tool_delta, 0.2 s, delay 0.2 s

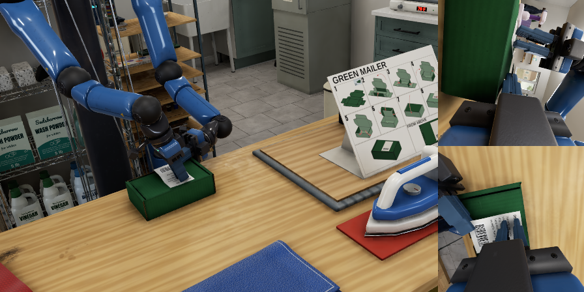R -177 633 1122, 25 96 12, 51 -2 -86, 14. L -207 635 1208, -66 11 -75, -7 -99 -8, 0. Base. Camera 1624, -5 44 90, 99 11 0

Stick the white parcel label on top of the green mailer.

R498500508500500500501 L500505500500499500514 B500500500
